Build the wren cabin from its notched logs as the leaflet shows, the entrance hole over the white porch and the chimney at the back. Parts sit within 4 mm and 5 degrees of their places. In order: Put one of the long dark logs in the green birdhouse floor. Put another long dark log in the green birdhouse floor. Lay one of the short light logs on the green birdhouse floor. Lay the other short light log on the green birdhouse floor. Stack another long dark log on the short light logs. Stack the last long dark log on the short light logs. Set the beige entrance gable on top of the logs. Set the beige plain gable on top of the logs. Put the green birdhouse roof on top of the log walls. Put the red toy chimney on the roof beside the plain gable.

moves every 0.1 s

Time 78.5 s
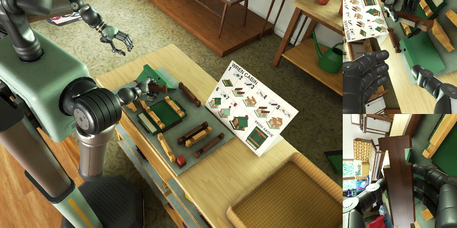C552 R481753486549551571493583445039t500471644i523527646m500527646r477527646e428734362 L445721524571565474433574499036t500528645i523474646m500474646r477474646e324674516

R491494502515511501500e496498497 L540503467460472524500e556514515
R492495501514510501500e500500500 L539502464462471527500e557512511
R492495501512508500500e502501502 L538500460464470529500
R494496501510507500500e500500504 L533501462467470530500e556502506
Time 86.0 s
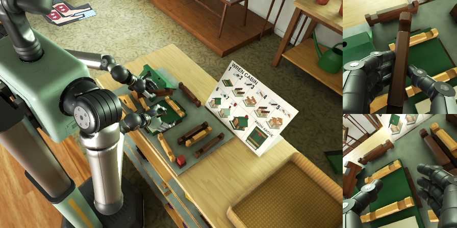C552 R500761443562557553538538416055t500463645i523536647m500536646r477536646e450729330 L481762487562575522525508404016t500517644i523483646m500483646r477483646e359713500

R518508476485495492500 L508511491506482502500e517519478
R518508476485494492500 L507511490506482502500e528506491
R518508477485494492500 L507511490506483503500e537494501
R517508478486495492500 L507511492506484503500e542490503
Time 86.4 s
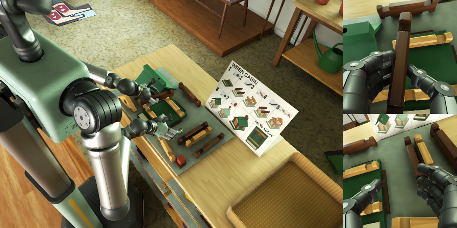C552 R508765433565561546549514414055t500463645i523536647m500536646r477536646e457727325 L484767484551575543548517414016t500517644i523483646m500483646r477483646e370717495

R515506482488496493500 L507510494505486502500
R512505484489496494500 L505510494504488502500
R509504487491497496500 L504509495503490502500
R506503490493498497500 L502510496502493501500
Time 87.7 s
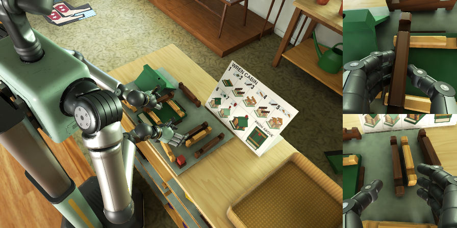C552 R514767426568562540554495416055t500463645i523536647m500536646r477536646e460725322 L487773482539573556563523426016t500517644i523483646m500483646r477484646e387714492

L498499500
hold
hold
L500500502502500500500
L500501503503500499500
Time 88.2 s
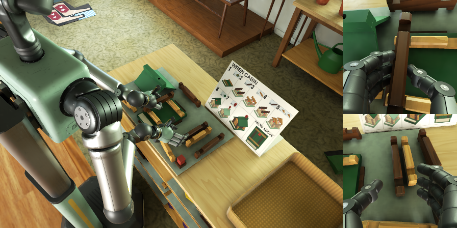C552 R514767426568562540554495416055t500463645i523536647m500536646r477536646e460725322 L487773482539572557563524426016t500517644i523483646m500483646r477484646e387714492

L500508502e503501497
L500514500
L499511499
L499502500
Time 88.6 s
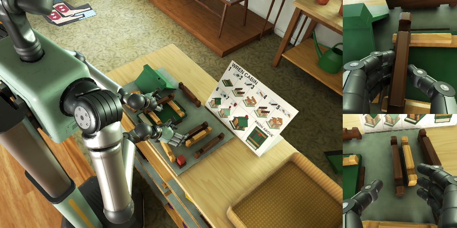C552 R514767426568562540554495416055t500463645i523536647m500536646r477536646e460725322 L487778483539572558563524426016t500517644i523483646m500483646r477484646e388715491

hold
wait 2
L499500500
L499502500500501499500
L499503499
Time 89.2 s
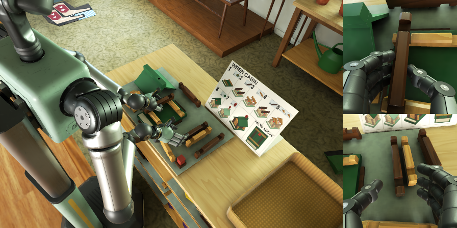C552 R514767426568562540554495416055t500463645i523536647m500536646r477536646e460725322 L487778483540571557563524426016t500517644i523483646m500483646r477484646e388715491

L499502499
L500500498
L500500497
L500500498497500498500
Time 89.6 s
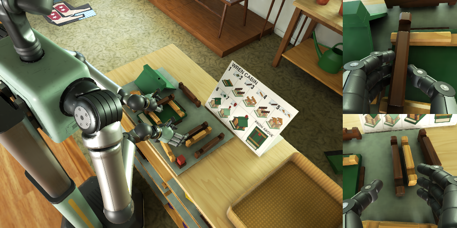C552 R514767426568562540554495416055t500463645i523536647m500536646r477536646e460725322 L487779482541571557563524426016t500517644i523483646m500483646r477484646e388715491

L498501500494500496500
L497501501492500494500
L497500502492500494500
L498501502494500495500t500480491e483510494
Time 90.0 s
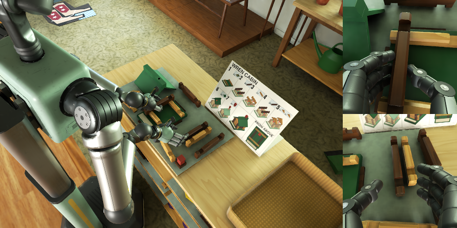C552 R514767426568562540554495416055t500463645i523536647m500536646r477536646e460725322 L487780483546574550564511424016t500517644i523483646m500483646r477484646e381718490

L499502501497500497500
hold
L499499500500500499500
hold
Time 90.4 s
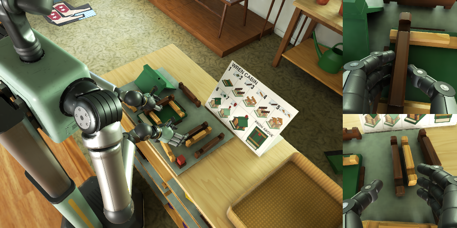C552 R514767426568562540554495416055t500463645i523536647m500536646r477536646e460725322 L487781483548574548564507424016t500517644i523483646m500483646r477484646e378720489

hold
R499504500500499499500t500502500i500498500m500499500r500498500 L499500499t500485494i500508498m500509497r500509497
R500510500t500505500i500495500m500495500r500495500 L499501499t500495498i500503499m500503499r500503499
R500512499t500508500i500491500m500492500r500492500 L499501499t500501500i500500499m500499500r500499500
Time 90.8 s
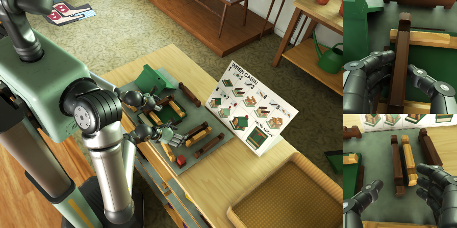C552 R514770426568562540555494416052t500464645i523534647m500534646r477534647e461725321 L487781483548574548564507424017t500518644i523483647m500483646r477483646e378720489

R500511500501500500500t500510500i500494500m500490500r500490500 L499501499i500499500
R499510500t500506499i500497499m500498500r500497500 Lm500499500r500499500
R499510500t500501500i500499500m500500501 L499498500t500501500i500499500m500499500r500499500
R499509499t500502500i500496500m500498500r500498500 L499496500t500503500i500497500m500497500r500497500
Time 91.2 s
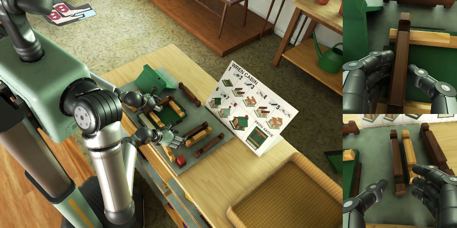C552 R514775426568561541555495416039t500472644i523528646m500528647r477528647e461725321 L487781483548574548564507424021t500520645i523481647m500481647r477481647e378720488

R500507500501500499500t500503500i500498500m500498500 L498493500t500507500i500493500m500494500r500494500
R500505500t500513497i500494499m500493499r500493499 L498486500t500508500m500494500r500493500
R499504500t500501500i500498500m500497500r500498500 L498477500t500506500m500495500
R499503500t500505499i500496499m500496499r500497499 L498468501500501500500t500503500
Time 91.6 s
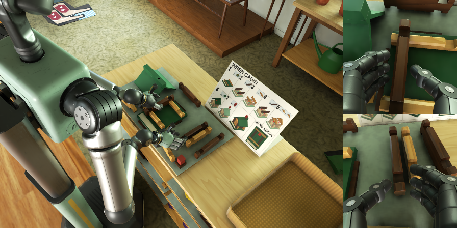C552 R515778426568560541554495416028t500478643i523524646m500524646r477523646e461725321 L487775483548574548564507424034t500527645i523475647m500475647r477475647e378719490

R499502500t500496501i500500501m500501500r500501500 L495464505500503499500i500499500
R499505500t500497501m500501500e504500501 L486465512500508498500
R498508500 L479469519501514496500
R498509499r500501501 L475474525501517495500e439508495
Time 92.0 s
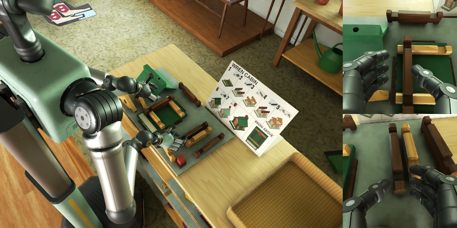C552 R515780426568560541555495416030t500476644i523524647m500524646r477523646e462725322 L483762486553573543558506419036t500527645i523474647m500474647r477474647e365720492

R498507499 L474477526501517494500
R499506499 L474479526501517495500
R500505500 L475481525501517495500e459490503
L475482524500516495500
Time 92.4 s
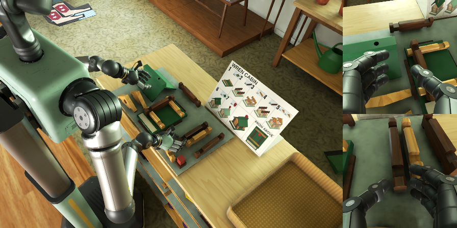C552 R514783426568560541555495416031t500475645i523524647m500524646r477524647e462725322 L471752498569567527533504406036t500528645i523474647m500474647r477474647e343720489

R500501500 L475481526499517496500
L475481525499518496500
L475481525499517496500
L476481524498516496500
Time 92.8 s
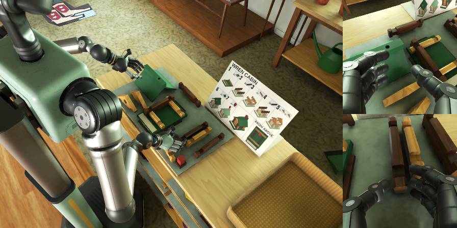C552 R514784426568560541555495416031t500475645i523524647m500524646r477524647e462725322 L460743509578563508508502400036t500528645i523474647m500474647r477474647e329707498

L478482522498516496500
L482485518499514497500
L485487515499511498500
L492493508499506499500
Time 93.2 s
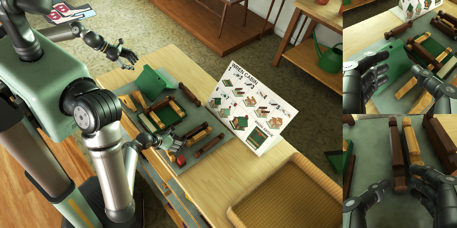C552 R514784426568560541555495416031t500475645i523524647m500524646r477524647e462725322 L452737516580559490488500401036t500528645i523474647m500474647r477474647e322697503

hold
L500499498
hold
hold
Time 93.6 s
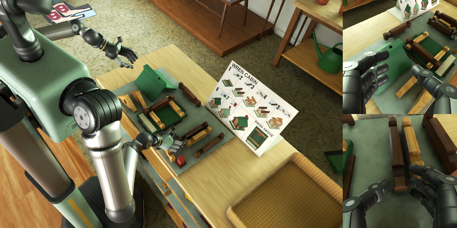C552 R514784426568560541555495416031t500475645i523524647m500524646r477524647e462725322 L451736517580559489486500401036t500528645i523474647m500474647r477474647e322696503

hold
R500500498
L501500499
hold
L500499498
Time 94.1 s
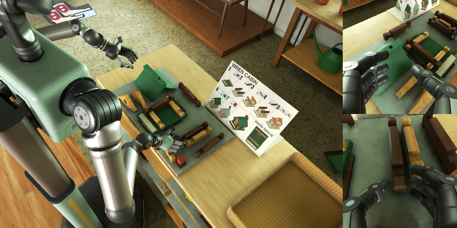C552 R514784426568560541555495416031t500475645i523524647m500524646r477524647e462725322 L451736517580559488486499401036t500528645i523474647m500474647r477474647e322697503

hold
R500499499
Rt500503501i500495500m500497501r500496500
Rt500506501i500494500m500494501r500494500
Rt500505500i500494500m500495500
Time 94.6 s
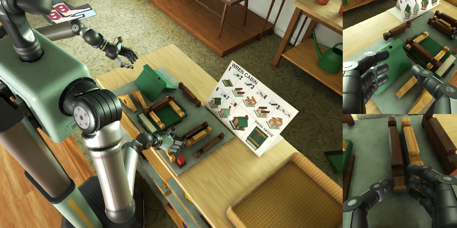C552 R514784426568560541555495416025t500478645i523520647m500520647r477520647e462725322 L451736517580559489486500401036t500528645i523474647m500474647r477474647e322697503

Rt500506500i500494500m500494500r500494500
Rt500502499i500499499m500499499r500499499
Rt500507498i500496499m500496499r500497499
Rt500514494i500493497m500492497r500493497
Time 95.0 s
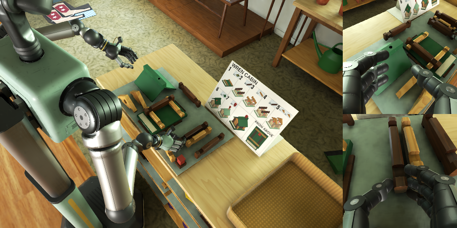C552 R514784426568560541555495416019t500482645i523515646m500518647r477517646e462725322 L451736517580559489486500401036t500528645i523474647m500474647r477474647e322697503

Rt500521491i500489496m500487496r500489497
Rt500520491m500486495r500490497
R499499501500499500500i500494498m500483494r500493498
R498499503t500515493m500481493r500492497
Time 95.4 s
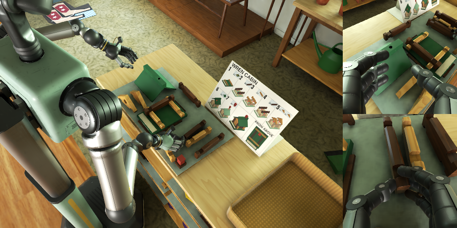C552 R514784426568561541555495417016t500486643i523505643m500520648r477514646e462725322 L451736517580559489486500401036t500528645i523474647m500474647r477474647e322697503

R496499506500499499500t500512495i500500501m500482494
R493498509500499499500t500511496i500502501m500484494r500493498
R492498511501498500500t500510496r500494498
R492499512501498500500t500509497i500502501r500495499
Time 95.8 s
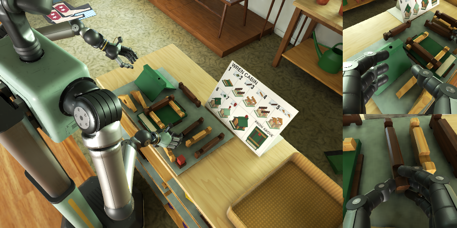C552 R512783431567560543557495418017t500486644i523506644m500520648r477514646e460727325 L451736517580559489486500401036t500528645i523474647m500474647r477474647e322697503

R492500511500498500500t500508497i500502501m500485495r500496499
R493499509i500502501
R496499505500499500500t500507498m500487496r500497499
Ri500502501m500488496
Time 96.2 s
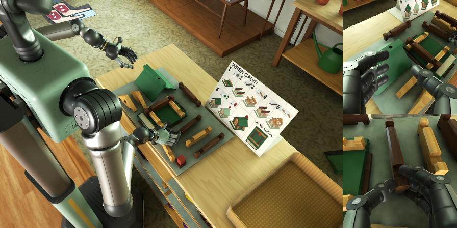C552 R509783434566560544558495419017t500485644i523508644m500520648r477514646e459728328 L451736517580559489486500401036t500528645i523474647m500474647r477474647e322697503

Rt500506498
R500499499m500489496r500498499
Rt500505498i500502500m500490497r500499500
Rt500503499i500501500m500495499
Rt500501500i500499500m500499500r500499500
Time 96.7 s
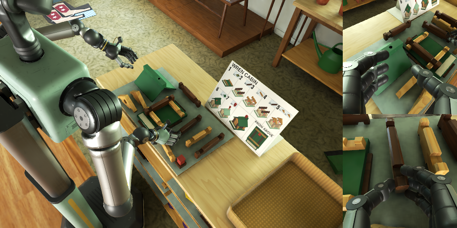C552 R509783434566560544559495419018t500484645i523510645m500520648r477514646e459728328 L451736517580559489486500401036t500528645i523474647m500474647r477474647e322697503

Rt500499500i500499500m500501500r500501500
Ri500501500
Rt500499500m500501500r500502500
Rt500499500i500502500r500502500
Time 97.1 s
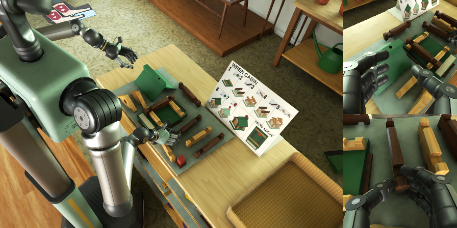C552 R509783434566560544558495419021t500483645i523510645m500521648r477514646e459728328 L451736517580559489486500401036t500528645i523474647m500474647r477474647e322697503

Rt500495500i500506500m500504499r500505500
Rt500491500i500512501m500506499r500509500
Rt500490500i500513501m500506499r500509500
Rt500493500i500510501m500503499
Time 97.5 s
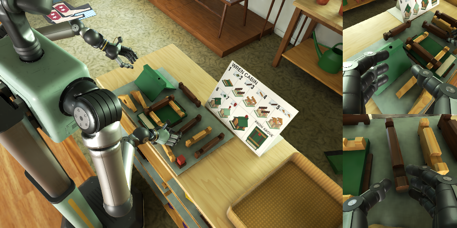C552 R509783434566560544558495419033t500476645i523520646m500526647r477522646e459728328 L451736517580559489486500401036t500528645i523474647m500474647r477474647e322697503

Ri500506501r500504501
Rm500499500
R503500500500498501500
R509500502499495502500
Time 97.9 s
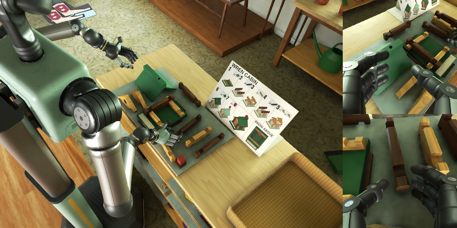C552 R509783434566561545559495420037t500472645i523526647m500527647r477526647e460728327 L451736517580559489486500401036t500528645i523474647m500474647r477474647e322697503

R516500508497495504500e524497501
R521501515495497505500e523502512
R523502519494499506500e518505520
R524502521494500507500e516506524
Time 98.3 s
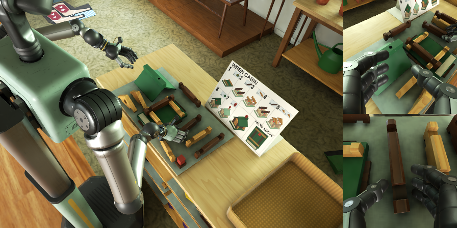C552 R518784441559568543563494423036t500472645i523526647m500526647r477526647e468728332 L452736517580559489486500401036t500528645i523474647m500474647r477474647e322697503

R522502520495500507500e513506524
R519501516496500506500
R512500510497500504500
hold
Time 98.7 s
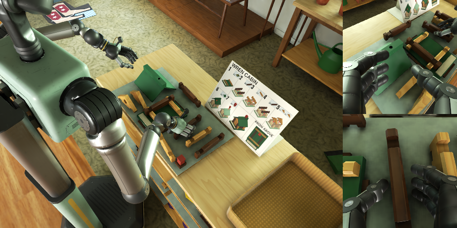C552 R526786448554575538564494423036t500472645i523526647m500526647r477526647e472731340 L451736517580559489486500401036t500528645i523474647m500474647r477474647e322697503

R501499499
R500499499
hold
R500500500500499500500t500504500i500496500m500496500r500496500
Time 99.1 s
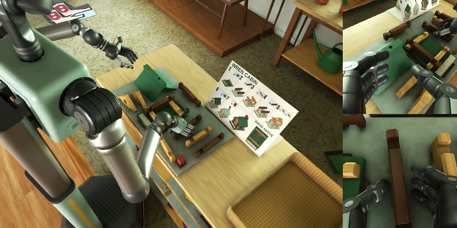C552 R526786448553575538564494423036t500472645i523526647m500526647r477526647e472731341 L451736517580559489486500401036t500528645i523474647m500474647r477474647e322697503

R500499501t500507500i500493500m500493500r500492500
R500499500500499500500t500510500i500490500m500490500r500489500
Rt500505500i500495500m500495500r500494500
Rt500505500i500494500m500494500r500494500
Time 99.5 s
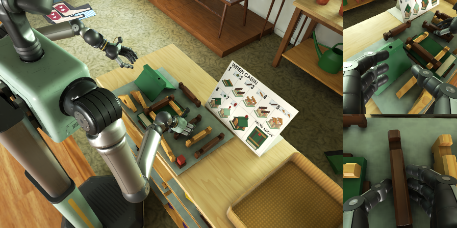C552 R526785449553575539565494424021t500480645i523518647m500518647r477518647e472731341 L451736517580559489486500401036t500528645i523474647m500474647r477474647e322697503

Rt500504499i500498499m500498499r500497499
Rt500513495i500494497m500494497r500493497
Rt500520491i500490496m500490496r500489496
Rt500521490r500490496
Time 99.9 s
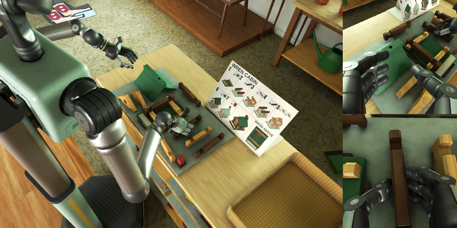C552 R526786449553575539565494424017t500481645i523516646m500516646r477516646e472731341 L451736517580559489486500401036t500528645i523474647m500474647r477474647e322697503

R499494500t500522490i500489496m500489496r500489496
R499485500m500488496
R496477502499501499500r500488496
R489472506498502498500e521496510
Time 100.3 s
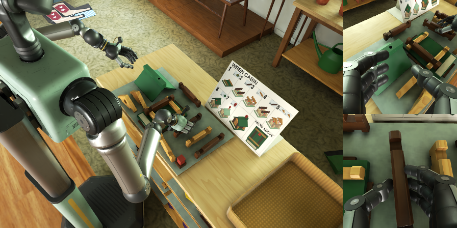C552 R525780449553575538564493424016t500482644i523516646m500517646r477516646e474730341 L451736517580559489486500401036t500528645i523474647m500474647r477474647e322697503

R484473510498502498500e530495519
R482480511497502498500e532495528
R481486510497503498500e532495538
R482488510497503497500e525496547
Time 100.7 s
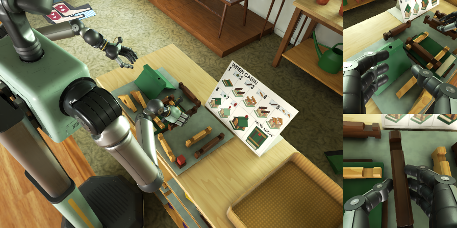C552 R519772453556575535562489422016t500482644i523516646m500517646r477516646e486728352 L451736517580559489486500401036t500528645i523474647m500474647r477474647e322697503

R480486518499500498500e485511545
R482487520501499498500e430527534
R490498501497503498500e401527523
R495505489495505498500e425513517
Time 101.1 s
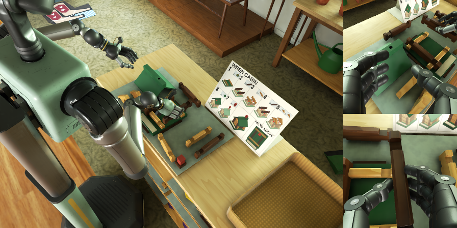C552 R512767459559574532560486422016t500482644i523516646m500517646r477515646e465736365 L451736517580559489486499401036t500528645i523474647m500474647r477474647e322697503

R494503494e462504516
R493499502498502498500e479501517
R493498504e478500517
R491498505498502499500e475498517
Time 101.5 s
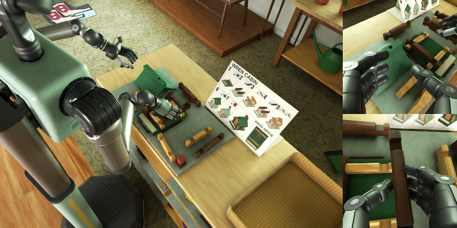C552 R509768459562574527557482420016t500482644i523516646m500517646r477515646e451737371 L452736517580559489486499401036t500528645i523474647m500474647r477474647e322697503

R485503506497502498500e472497518
R481508508497503497500e476497517
R486513506e486498510
R494514503499501499500e490499503
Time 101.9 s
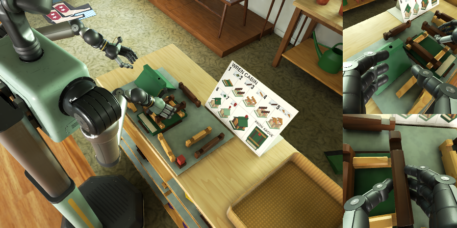C552 R503771462565573523554477419016t500482644i523516646m500517646r477515646e442736377 L451736517580558489486499401036t500528645i523474647m500474647r477474647e322697503

R499510499e493499501
hold
hold
R499499499
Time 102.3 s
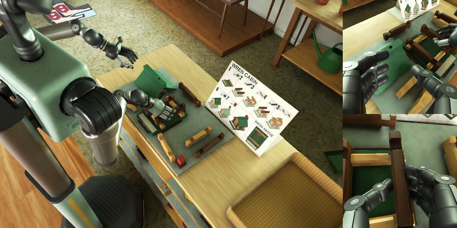C552 R502774462565573522554476419016t500482644i523516646m500517646r477515646e440735377 L451736517580559489486500401036t500528645i523474647m500474647r477474647e322697503

hold
R500499500498500497500e506500504
R500500500496500494500e507500506
R501506499497500495500
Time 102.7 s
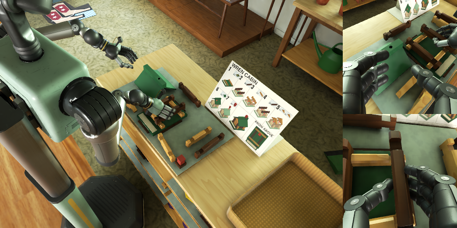C552 R502774463568570520553471420016t500482644i523516646m500517646r477515647e441735378 L451736517580559489486500401036t500528645i523474647m500474647r477474647e322697503

R500512499
R500509498
hold
hold
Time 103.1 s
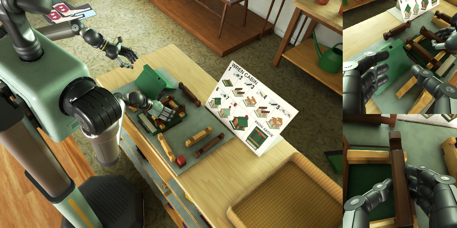C552 R502777462570569519552470420016t500482644i523516646m500517646r477515647e442736377 L451736517580559489486500401036t500528645i523474647m500474647r477474647e322697503

hold
R500500499
R500501499e496499502
R500502499e494499502
R500503499
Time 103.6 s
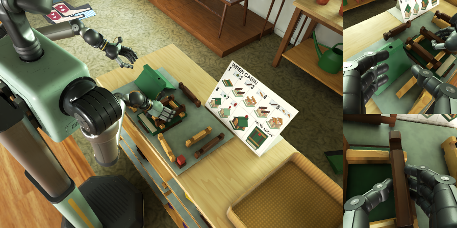C552 R502778463570569519552470420016t500482644i523516646m500517646r477515646e440735378 L451736517580559489486500401036t500528645i523474647m500474647r477474647e322697503

R499502499
R499500501e505500503
R498500501502500501500
R500500499504500503500
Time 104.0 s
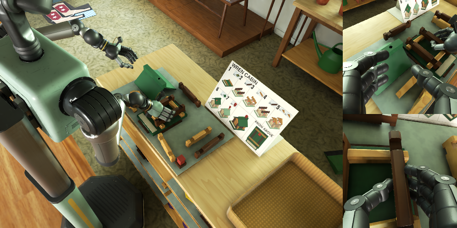C552 R502778463570569519552470420016t500483644i523516646m500517646r477516647e441736377 L451736517580559489486500401036t500528645i523474647m500474647r477474647e322697503

R500501498507500505500t500520491i500489497m500487495r500487495e494501489
R502501497508500506500e490501486
R501502496508500506500
R501502497505500504500
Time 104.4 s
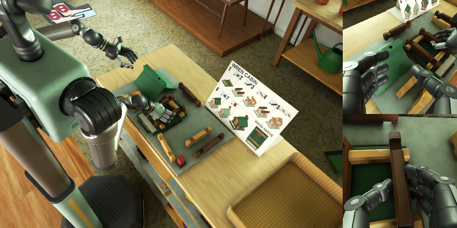C552 R502779463564572526554482418016t500483644i523516646m500517646r477516646e439736372 L451736517580559489486500401036t500528645i523474647m500474647r477474647e322697503

R501502497503500502500
hold
Rt500519492i500490496r500488495
hold
